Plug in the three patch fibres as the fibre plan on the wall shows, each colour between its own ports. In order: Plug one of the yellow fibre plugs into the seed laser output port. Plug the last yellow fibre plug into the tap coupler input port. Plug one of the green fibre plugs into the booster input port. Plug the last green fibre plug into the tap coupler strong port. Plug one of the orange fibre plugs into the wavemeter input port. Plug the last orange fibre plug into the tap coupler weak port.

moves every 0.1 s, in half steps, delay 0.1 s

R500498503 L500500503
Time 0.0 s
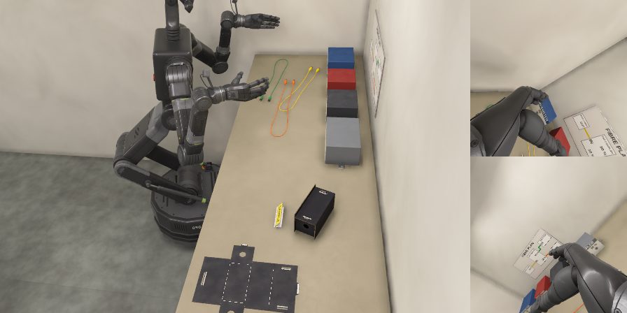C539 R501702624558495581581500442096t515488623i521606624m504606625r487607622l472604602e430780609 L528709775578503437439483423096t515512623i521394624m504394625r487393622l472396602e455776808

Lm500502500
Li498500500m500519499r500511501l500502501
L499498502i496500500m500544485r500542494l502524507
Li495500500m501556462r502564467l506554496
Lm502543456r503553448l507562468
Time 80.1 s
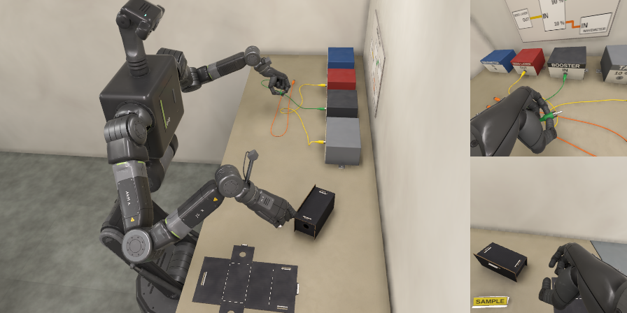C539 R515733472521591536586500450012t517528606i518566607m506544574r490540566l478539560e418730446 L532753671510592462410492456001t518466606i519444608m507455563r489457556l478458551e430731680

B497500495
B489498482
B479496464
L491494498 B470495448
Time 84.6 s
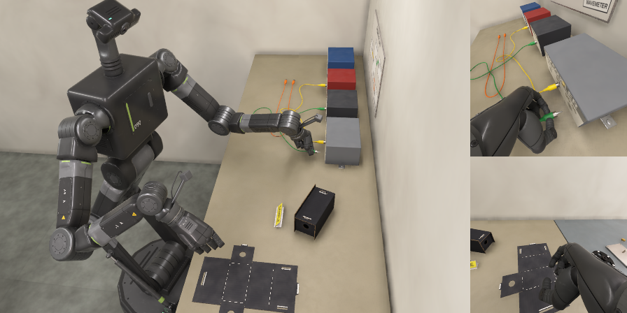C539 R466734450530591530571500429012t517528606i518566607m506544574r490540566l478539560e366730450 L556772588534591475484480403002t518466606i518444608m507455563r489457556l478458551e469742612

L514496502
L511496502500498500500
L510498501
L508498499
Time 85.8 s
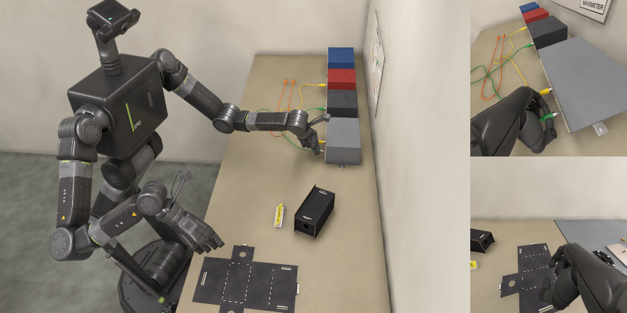C539 R466734450530591530571500429012t517528606i518566607m506544574r490540566l479539560e366730450 L562771587533591476486479403001t518465606i519444608m507455563r490457556l478458551e473737609

L513498498t505472480r500499499
L510498498i507526479m500500499l500500499
L508496499
hold
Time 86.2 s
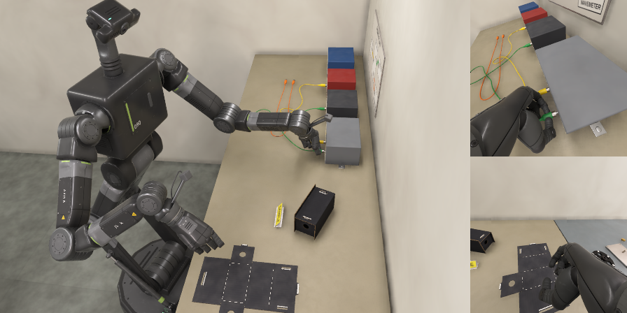C539 R466734450530591530571500429012t517528606i518566607m506544574r490540566l479539560e366730450 L563771587532592476487479403000t517464606i519443608m507455563r490457556l478458551e474736608

hold
L504498501t504479486i505522485
L499498502t502492496i502508496
Lt500501500i500499500
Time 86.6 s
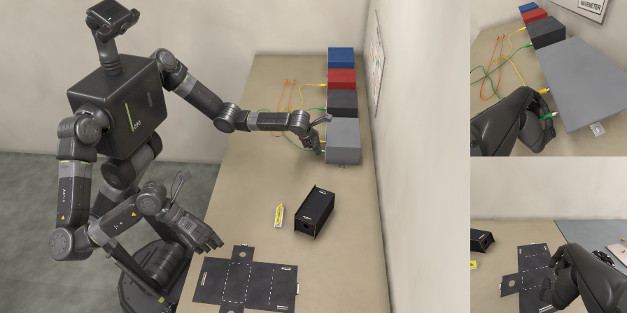C539 R466734450530591530571500429012t517528606i518566607m506544574r490540566l478539560e366730450 L563771587533591476486479403000t517464606i518443608m507455562r490457556l478458551e474737608

Lt500501500
Lt499502500i499499500
L499498502t500502500i500499500
L490500502498502499500t500504501i500497499
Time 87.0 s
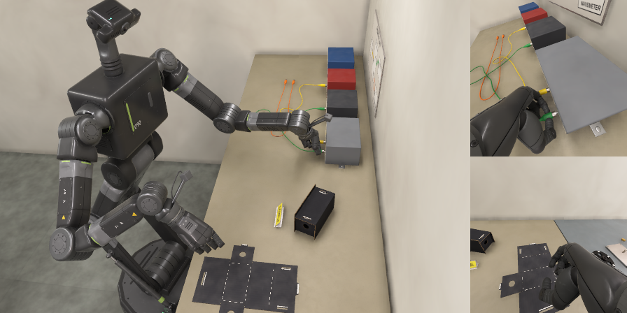C539 R466734450530591530571500429012t517528606i518566607m506544574r490540566l478539560e366730450 L563771587533591476486479403003t517466606i518441609m507455562r490457556l478458551e474737608

L483500504500504497500t500503500
L478498504500504494500t500501499i499497499
L478496504500504494500m500501504r500501502l500501501
L486498504t501499500m500501506r500502506l501502505
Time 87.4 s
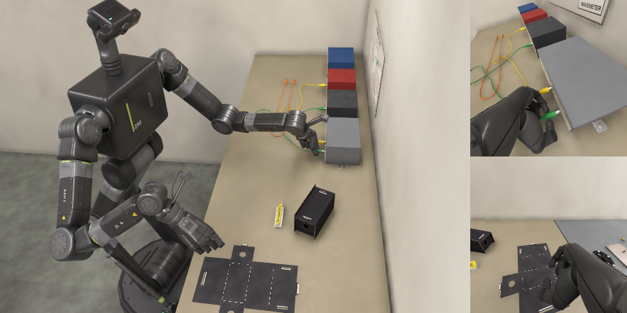C539 R466734450530591530571500429012t517528606i518566607m506544574r490540566l478539560e366730450 L560771587534590475484479403008t517469606i518438608m507455562r490457556l478458551e471740610

Lr500501504l500502504
Lm500500506r500502506l501501506
Lt500495500i500505500m499500507r500501506l501501505
hold
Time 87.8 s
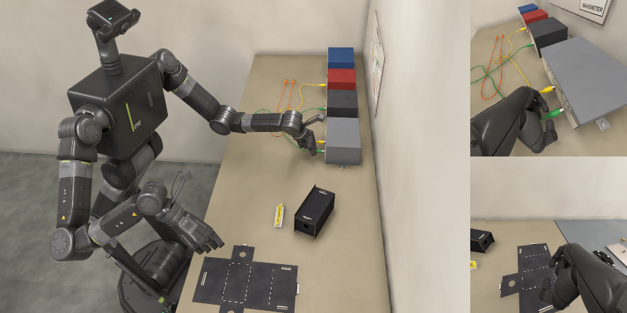C539 R466734450530591530571500429012t517528606i518566607m506544574r490540566l478539560e366730450 L559771587535590475483480404007t518468606i518437607m507456569r490459561l478460555e469741611

Li501505500l500500502
Li501505500m500500501
Li501505500
Lt500499500i500505500
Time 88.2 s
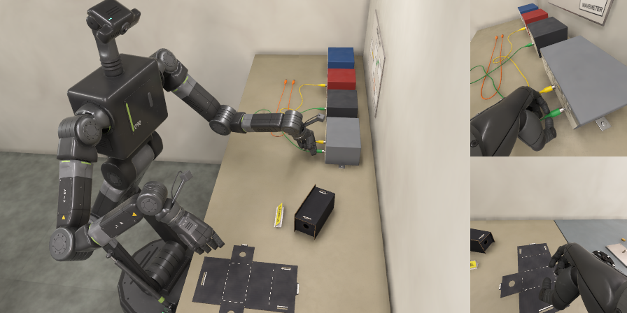C539 R466734450530591530571500429012t517528606i518566607m506544574r490540566l479539560e366730450 L559771587535590475483480404000t517464606i519443608m506456574r490459566l478461559e469741611

Lt500498500i499499500
L499498502t501497498i501505497m500500499r500500499
Lt502488492i503513491m500500497r500500497l501500498
Lt502487491i504516490
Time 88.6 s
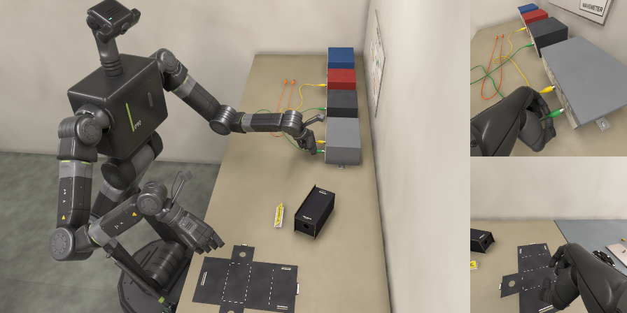C539 R466734450530591530571500429012t517528606i518566607m506544574r490540566l478539560e366730450 L559771587535590475483480404000t517463606i518444608m506456574r490459566l478461559e469741611

L503498500t501489493i502513492m500500497r500500497l501499497
L508496499t502486491i503515490m500500497r500500497
L515494498t503483490i504518488m500500497l501500498
L521492494t503481488i504520485m500500497r500500497l500500498
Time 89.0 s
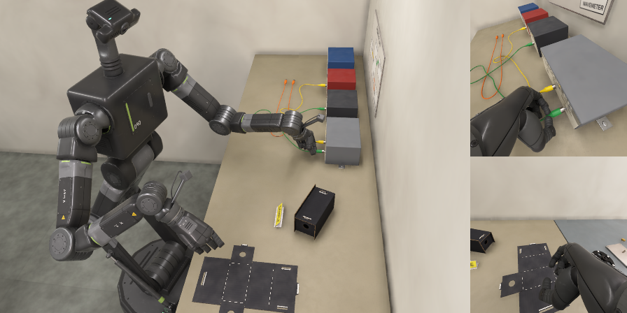C539 R466734450530591530571500429012t517528606i518566607m506544574r490540566l479539560e366730450 L558772587535590475483480404000t518462605i520445608m506456570r490459563l479460556e469741611

L524494491t504479486i505522483m500500497l500500498
L523496489t504477484i506524481m500500497r500499497l500500498
L520492489m500500497r500499497l500499498
L519490493m500500497l500499498
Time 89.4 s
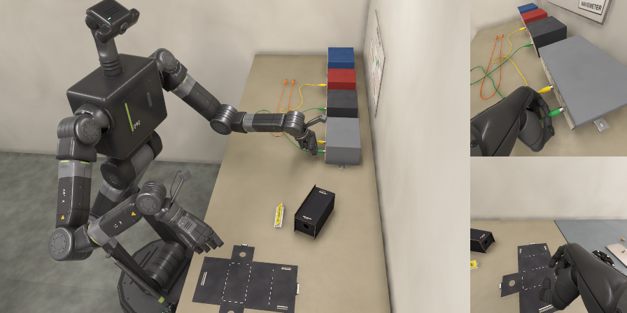C539 R465733451530591530571500429012t517528606i518566607m506544574r490540566l478539560e366730450 L560772587534591475484480403000t516460604i519445608m506456566r490459559l479460554e471739609

L521490497i506525480r500499498l500499498
L521494500
Lt506478484m500499499r500499499l500499499
L519496493
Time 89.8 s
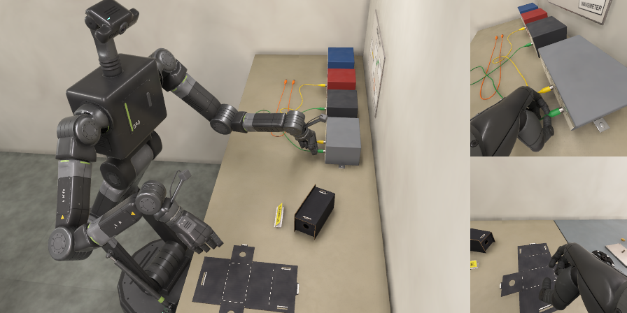C539 R465733450530591530571500429012t517528606i518566607m506544574r490540566l478539560e366730450 L560772587534591475484480404000t515460605i519445609m506456564r490458557l478459552e471739609

hold
hold
L519494493
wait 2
L514494496
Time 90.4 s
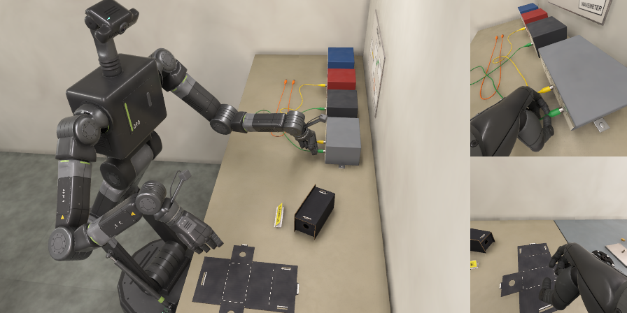C539 R465733450530591530571500429012t517528606i518566607m506544574r490540566l479539560e366730450 L560772587534591475484480403000t515460604i519445609m506455563r490458557l478458551e471739609

L507496498
L500498500
L496498502e498502511
L496498502
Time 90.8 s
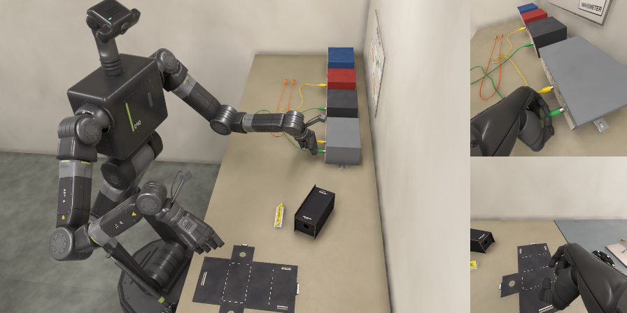C539 R466734450530591530571500429012t517528606i518566607m506544574r490540566l478539560e366730450 L560772587535590475483479404000t517460605i519445608m506455563r490458557l478458551e470740610

hold
Lt504480486i505522483m500499499r499499499l500500499
Lt503484489i504519487m500499498r499499498l500499498
Lt502488493i503515491
Lt502489494i503514492r500499499
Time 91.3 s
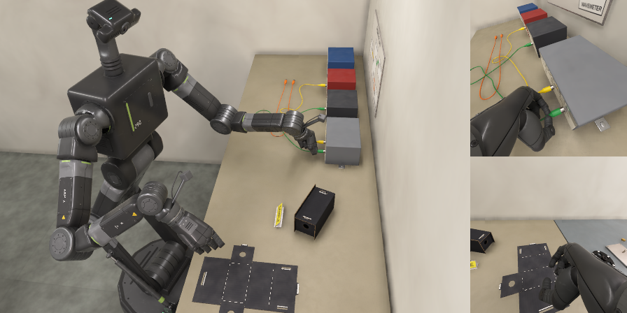C539 R466734450530591530571500429012t517528606i518566607m506544574r490540566l479539560e366730450 L560772587535590475483480404000t517461606i519446608m506454562r490457555l478457550e470740611

Lt502491494i502511493m500501501r500500501l500501501
Lt501498497i501502496m500501505r501503503l501502503
Lt500507501i499492499m500503508r500501507l501503505
Lt500510501i499488499m500503509r500502507l501503508
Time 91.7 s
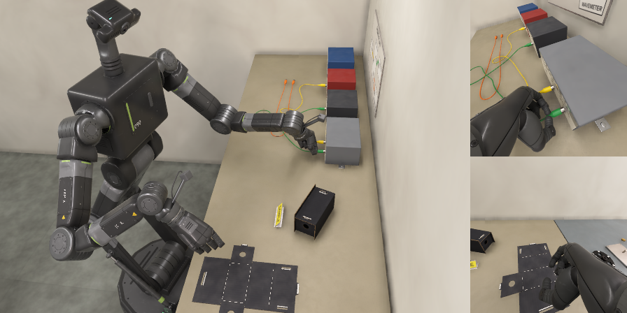C539 R466734450530591530571500429012t517528606i518566607m506544574r490540566l478539560e366730450 L559772587535590474483479404000t518462605i519445608m506455564r490458557l478459551e470740612

Lt500511502i498488501m500501508
Lt500506500i499494500m500499506r500500502
Lr500500502
Li500501500r500500502l501500502
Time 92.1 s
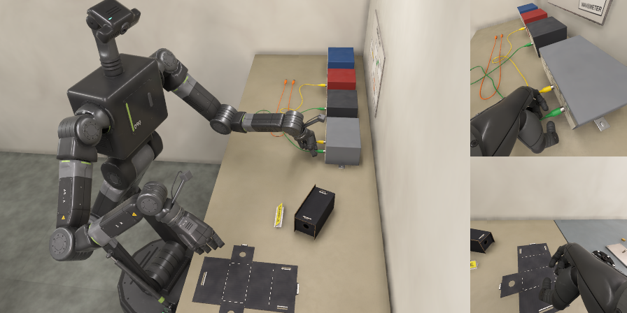C539 R466734450530591530571500429012t517528606i518566607m506544574r490540566l478539560e366730450 L559772587535590475483480404012t518472607i517433608m506457574r490459563l478461558e470740611

Lr500501503
Lr500500502
Lr500500501
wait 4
L499498504
hold
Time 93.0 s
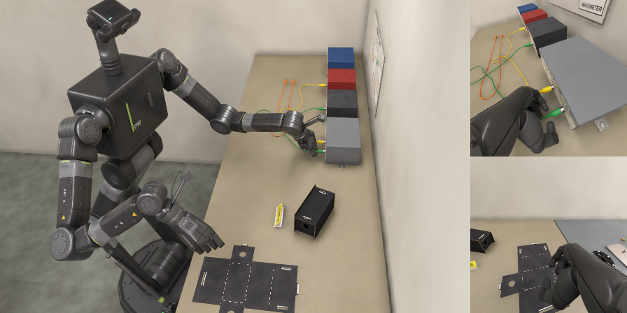C539 R466734450530591530571500429012t517528606i518566607m506544574r490540566l479539560e366730450 L559772587535590475483480404012t518472606i518434608m506456574r490459566l479461560e470740612

hold
hold
Le505496512
Le516486533
Le524476545
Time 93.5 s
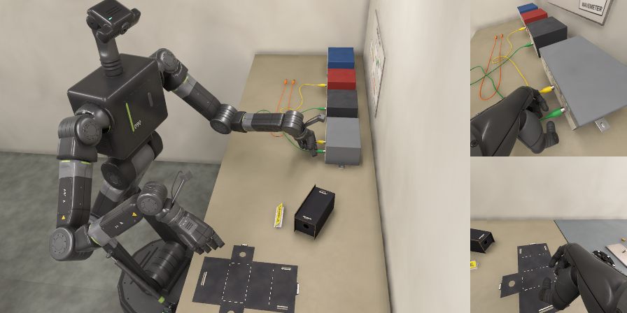C539 R466734450530591530571500429012t517528606i518566607m506544574r490540566l478539560e366730450 L559772587535590475483480404012t518472606i518434608m506456574r490459566l479461560e470740613

Le527472548
L499498502e527468545
Le527464542
Le527462539
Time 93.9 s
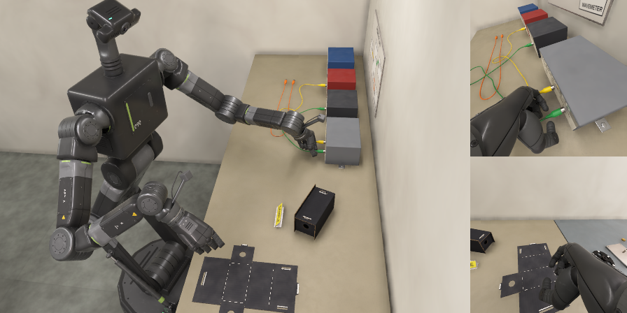C539 R466734450530591530571500429012t517528606i518566607m506544574r490540566l479539560e366730450 L559772587535590475483480404012t518472606i518434608m506456575r490459566l479461560e476734622

Le526462534
Le526458531
Le526454528
Le524454524
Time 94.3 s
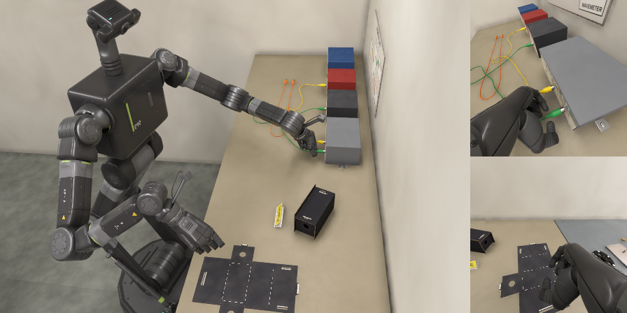C539 R466734450530591530571500429012t517528606i518566607m506544574r490540566l478539560e366730450 L559772587535590475483480404012t518472606i518434608m506456575r490459566l479461560e483723631

Le523454520
Le521454516
Le521456510
Le520454507
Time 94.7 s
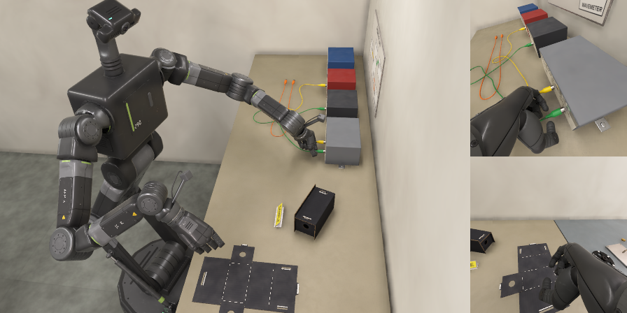C539 R466734450530591530571500429012t517528606i518566607m506544574r490540566l479539560e366730450 L559772587535590475483480404012t518472606i518434608m506456575r490459566l479461560e488714634

Le520452504
Le519450503
Le514458502
hold
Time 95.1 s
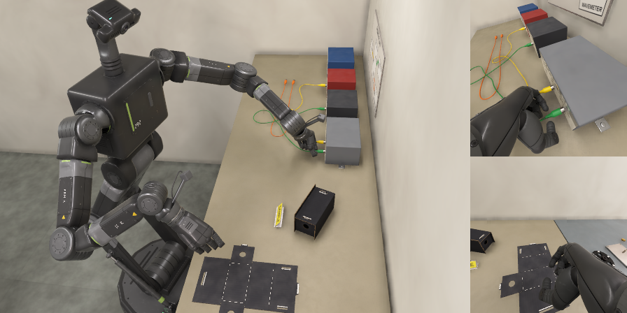C539 R466734450530591530571500429012t517528606i518566607m506544574r490540566l478539560e366730450 L559772587535590475483480404012t518472606i518434608m506456575r490459566l479461560e492704635

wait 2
L499498502
hold
L493488505
L485474508
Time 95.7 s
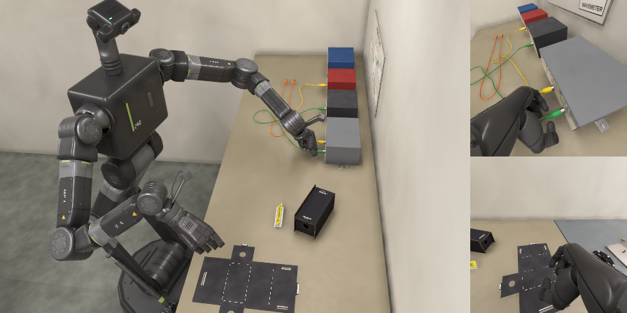C539 R466734450530591530571500429012t517528606i518566607m506544574r490540566l478539560e366730450 L559772588535590475483480404012t518472606i518434608m506456575r490459566l479461560e492703635

L480464511
L475462513
L474462515
L473464516
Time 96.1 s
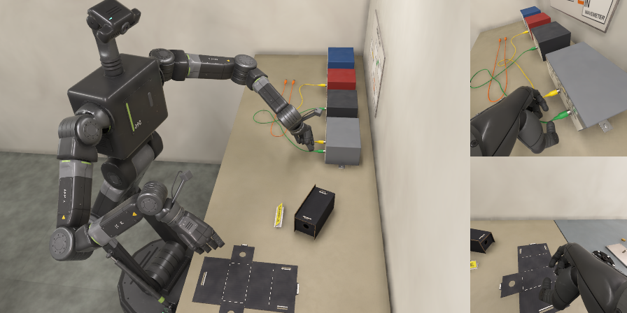C539 R466734450530591530571500429012t517528606i518566607m506544574r490540566l478539560e366730450 L555764590535590475483480404012t518472606i518434608m506456575r490459566l479461560e491700642

L463458521
L451450526
L451444532e485470548
L457442534e483468546
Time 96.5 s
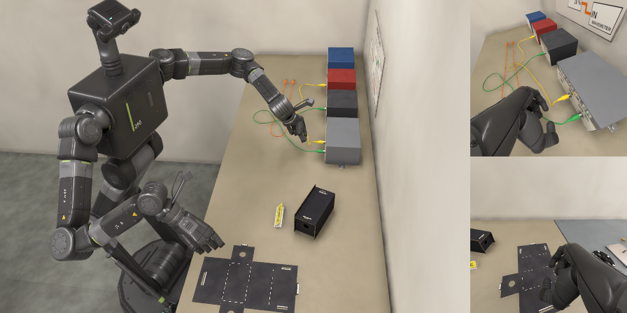C539 R466734450530591530571500429012t517528606i518566607m506544574r490540566l478539560e366730450 L548756594535590475483480404012t518472606i518434608m506456575r490459566l479461560e489697649

L469448529e484474539
L482460524
L491476513
hold
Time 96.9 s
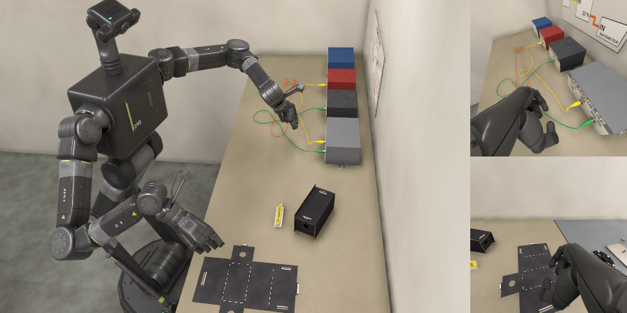C539 R466734450530591530571500429012t517528606i518566607m506544574r490540566l478539560e366730450 L541746600535590474483479404012t518472606i518434608m506456575r490459566l479461560e486691657

hold
hold
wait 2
L498498499
hold
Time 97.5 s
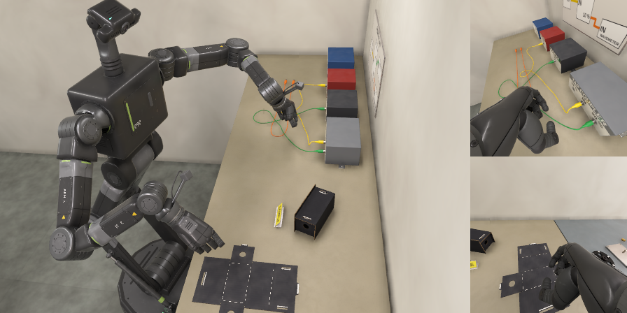C539 R466734450530591530571500429012t517528606i518566607m506544574r490540566l478539560e366730450 L541745601535590475483480404012t518472606i518434608m506456575r490459566l479461560e485691657

hold
hold
B501504502
B502512507
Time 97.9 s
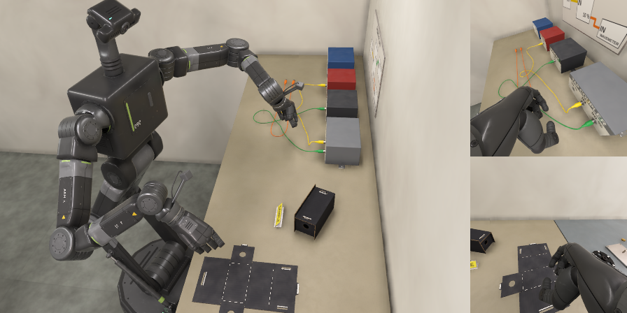C539 R466734451530591530571500429012t517528606i518566607m506544574r490540566l478539560e366730451 L541745601535590475483480404012t518472606i518434608m506456575r490459566l479461560e486691658

B504523513
B507534518
B509544523
B509551527
